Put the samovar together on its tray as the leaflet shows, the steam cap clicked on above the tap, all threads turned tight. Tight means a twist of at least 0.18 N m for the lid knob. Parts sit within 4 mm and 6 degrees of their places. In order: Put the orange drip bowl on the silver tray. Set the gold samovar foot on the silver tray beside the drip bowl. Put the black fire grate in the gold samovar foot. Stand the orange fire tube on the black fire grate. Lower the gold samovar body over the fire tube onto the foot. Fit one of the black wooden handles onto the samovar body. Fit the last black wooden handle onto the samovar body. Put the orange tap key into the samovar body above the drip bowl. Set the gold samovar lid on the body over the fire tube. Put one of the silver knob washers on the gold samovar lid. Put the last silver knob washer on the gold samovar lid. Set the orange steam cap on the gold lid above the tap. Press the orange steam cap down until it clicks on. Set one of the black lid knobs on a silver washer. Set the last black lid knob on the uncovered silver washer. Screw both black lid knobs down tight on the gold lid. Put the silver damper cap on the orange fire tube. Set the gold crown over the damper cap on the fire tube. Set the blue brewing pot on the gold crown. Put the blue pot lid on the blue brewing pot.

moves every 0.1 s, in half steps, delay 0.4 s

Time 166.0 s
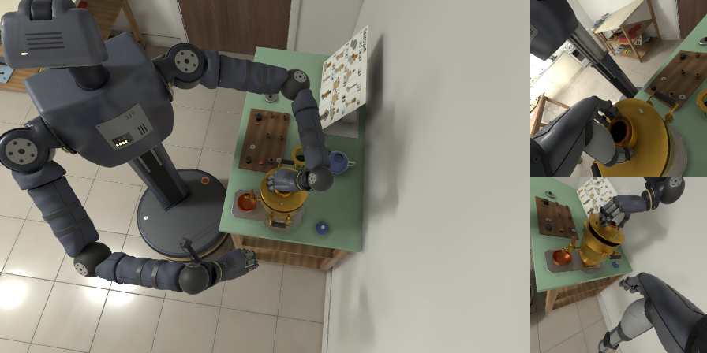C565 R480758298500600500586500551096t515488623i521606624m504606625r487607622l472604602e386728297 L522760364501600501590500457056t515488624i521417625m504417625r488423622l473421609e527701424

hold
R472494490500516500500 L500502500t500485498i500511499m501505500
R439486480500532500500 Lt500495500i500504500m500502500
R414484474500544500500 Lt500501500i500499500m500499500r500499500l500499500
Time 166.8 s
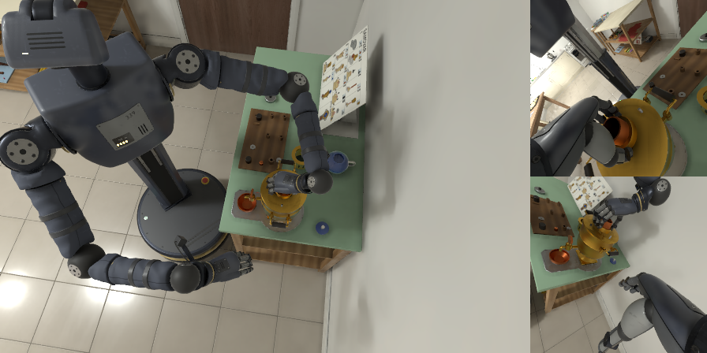C565 R471756295500600500593500537096t515488623i521606624m504606625r487607622l472604602e373732295 L522764364500600501591500458058t515489624i521417626m504416625r488423622l473421609e527703424

R397498468501552502500 L499432503i500496500e508472504
R398500470500552500500 L500458500t500504500
R404500470500550500500e413500529 L500486500l500498499
R420502474501542502500
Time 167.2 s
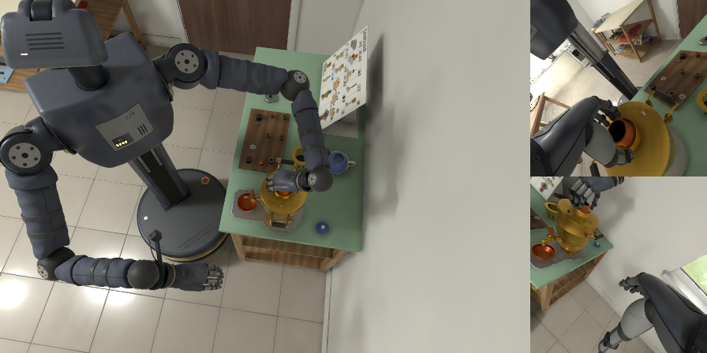C565 R450754288500600500600500498096t515488623i521606624m504606625r487607622l472604602e349735296 L522755364501600501591500458066t515493624i521412626m504412625r488419622l473416609e528699425

R441502479501532502500
R469500489501518502500
R491500497
hold
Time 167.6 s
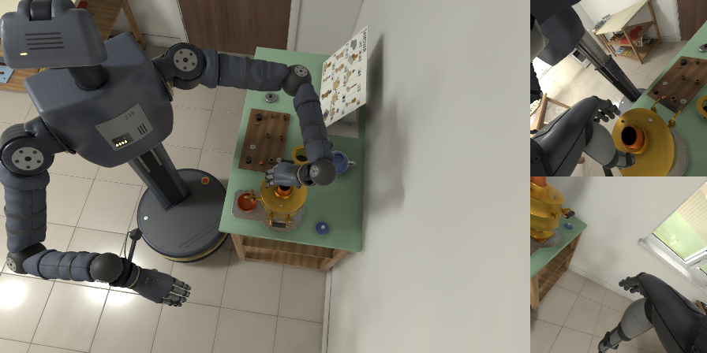C565 R428754281501600500592499461096t515488623i521606624m504606625r487607622l472604602e330735302 L522748364501600501591500458074t515498624i521409626m504409625r487408622l473408608e528697425

hold
hold
hold
B500500506
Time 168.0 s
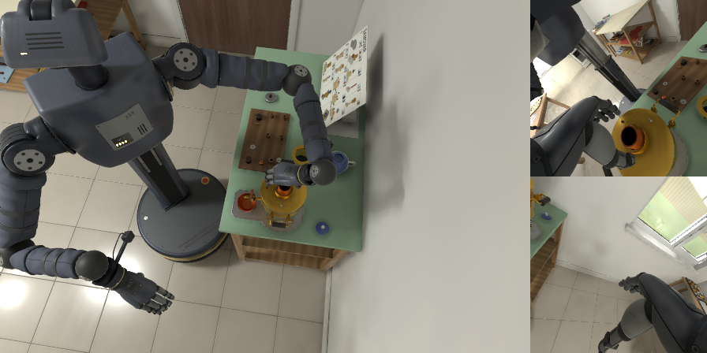C565 R422754279500600500587500451096t515488623i521606624m504606625r487607622l472604602e327735303 L522748364501600501591500458074t515498624i521409626m504409625r487408622l472407607e528697425

B500500517
B500500530
L503500503 B500500541
R503498503 B500500551
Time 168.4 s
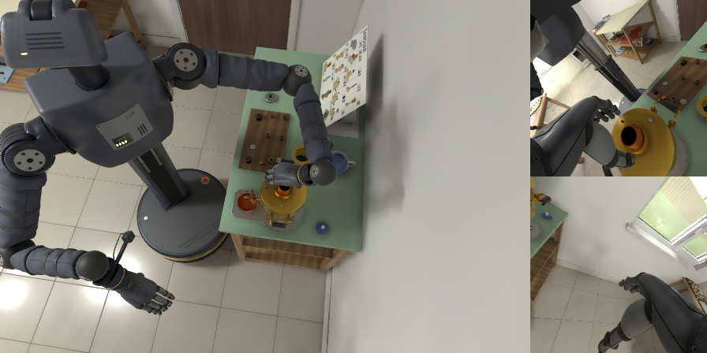C565 R422754279500600500587500451096t515488623i521606624m504606625r487607622l472604602e327735303 L522748364501600501591500458074t515498624i521409626m504409625r487408622l472407607e528697425

L501500504 B500500559
B500500566
R501500502 B500500572
R501500502500498500500 B500500576
